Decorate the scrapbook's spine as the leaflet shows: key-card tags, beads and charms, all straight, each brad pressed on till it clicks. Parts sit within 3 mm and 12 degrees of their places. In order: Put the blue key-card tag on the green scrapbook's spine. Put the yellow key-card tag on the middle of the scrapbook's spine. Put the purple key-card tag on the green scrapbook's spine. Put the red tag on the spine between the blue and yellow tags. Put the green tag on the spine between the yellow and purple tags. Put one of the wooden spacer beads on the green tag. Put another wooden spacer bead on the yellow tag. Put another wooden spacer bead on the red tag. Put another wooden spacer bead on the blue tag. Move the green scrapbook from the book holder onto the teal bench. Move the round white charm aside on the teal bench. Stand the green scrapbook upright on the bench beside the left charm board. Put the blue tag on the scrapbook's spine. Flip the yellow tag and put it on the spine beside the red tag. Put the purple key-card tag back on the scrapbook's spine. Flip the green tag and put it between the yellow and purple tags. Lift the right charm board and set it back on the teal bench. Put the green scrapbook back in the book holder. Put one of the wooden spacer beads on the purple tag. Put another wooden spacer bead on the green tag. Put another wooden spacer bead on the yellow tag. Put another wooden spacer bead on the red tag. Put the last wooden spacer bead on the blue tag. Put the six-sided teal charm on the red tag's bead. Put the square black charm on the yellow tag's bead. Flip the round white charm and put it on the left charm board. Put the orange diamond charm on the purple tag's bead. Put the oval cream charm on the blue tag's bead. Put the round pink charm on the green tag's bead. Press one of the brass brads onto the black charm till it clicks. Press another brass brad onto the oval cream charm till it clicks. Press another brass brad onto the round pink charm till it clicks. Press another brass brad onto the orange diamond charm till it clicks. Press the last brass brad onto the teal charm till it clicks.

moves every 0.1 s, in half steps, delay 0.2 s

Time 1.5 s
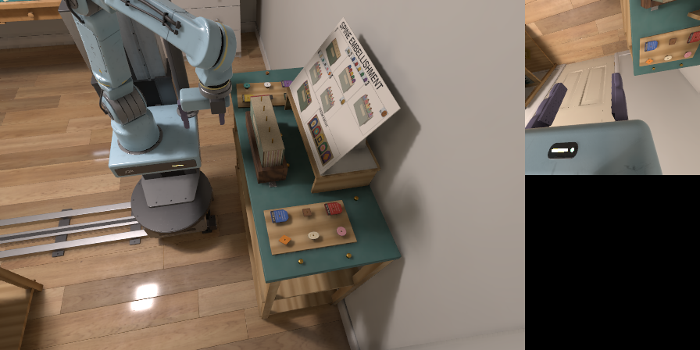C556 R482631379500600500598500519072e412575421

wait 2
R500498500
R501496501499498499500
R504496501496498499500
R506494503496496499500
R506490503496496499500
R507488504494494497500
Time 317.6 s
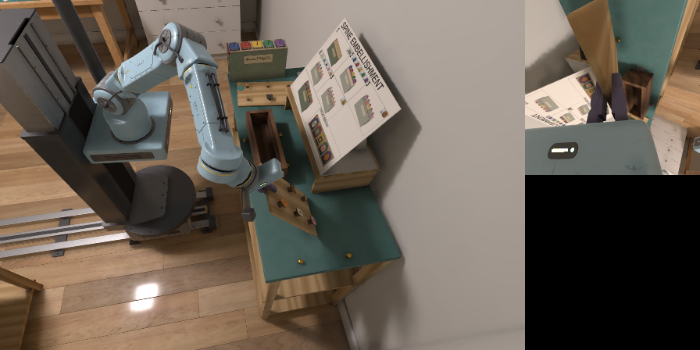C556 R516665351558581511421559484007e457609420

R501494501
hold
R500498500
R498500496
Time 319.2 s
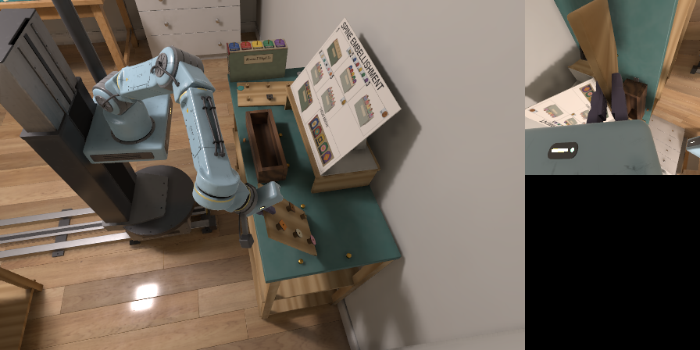C556 R515667337558581511421559484007e456616406

R492498539e506482541
R491496546
R491498551
R491498549
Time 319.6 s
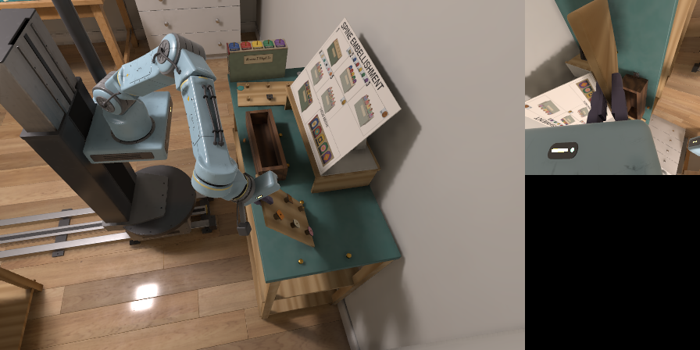C556 R513667344558581511421559484007e457612413

R492498539
R494498524
R496486510
R501474501
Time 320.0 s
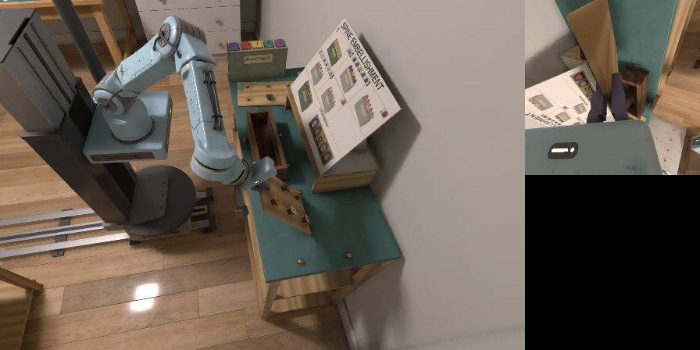C556 R511667354558581511421559484007e456607423

R510478509
R520490529
R519500536
R514508529
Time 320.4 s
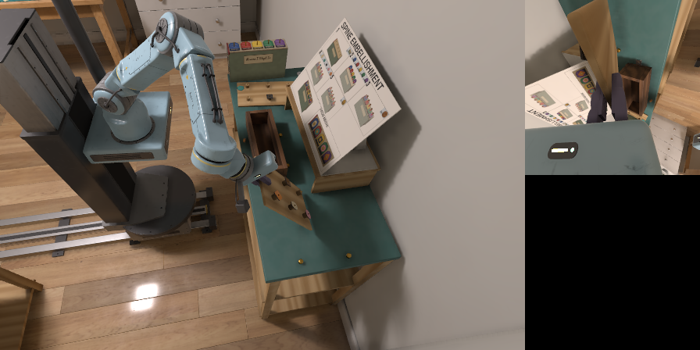C556 R513663356558581511421559484007e455605425

R508516515
R503520506
R486512498
R474502495
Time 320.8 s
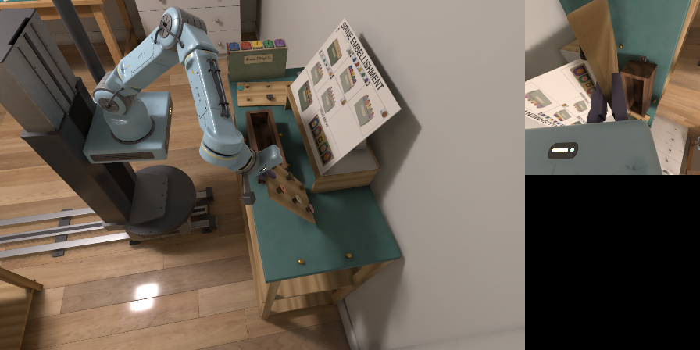C556 R515666361558581511421559484007e456605429

R474496495
R480500495
R481500497
R481498497
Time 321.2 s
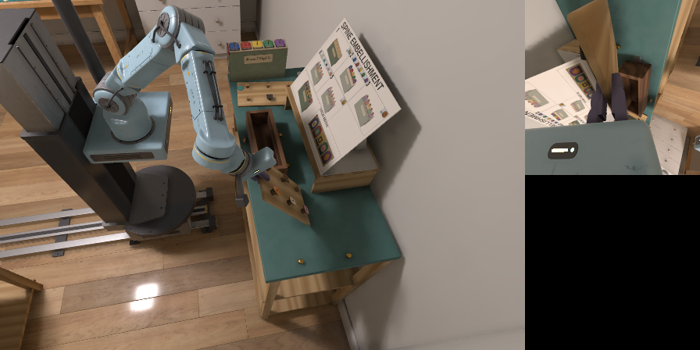C556 R511667361558581511421559484007e455604429

R480498495
R480498495
R480498495
R480498498e499498501
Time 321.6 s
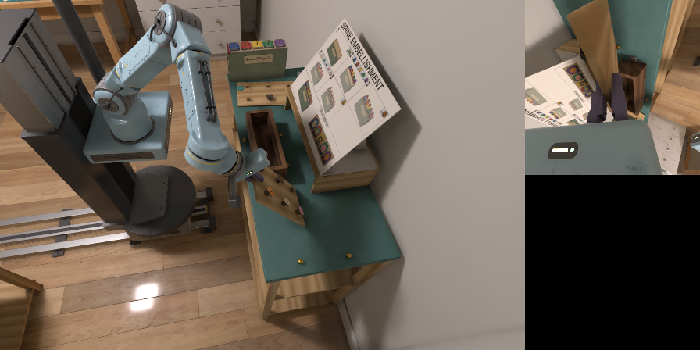C556 R507667360558581511421559484007e454603429

R481498497
R484500496
R483498495
R481498497
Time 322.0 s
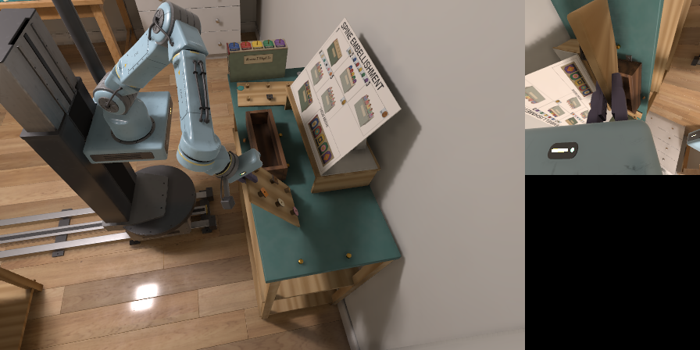C556 R503667359558581511421559484007e453602429

R479498497
R479500497
R480498495
R481498497
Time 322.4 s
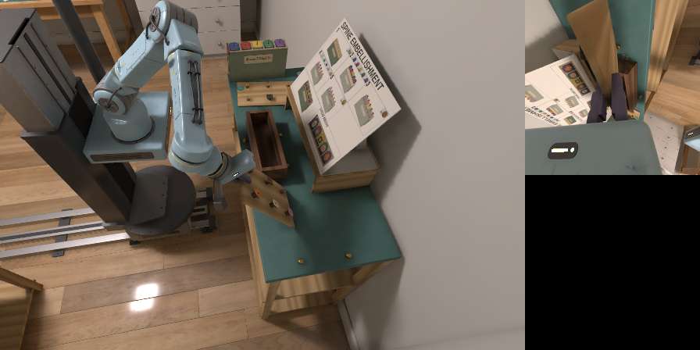C556 R498667358558581511421559484007e452601428

hold
hold
hold
hold
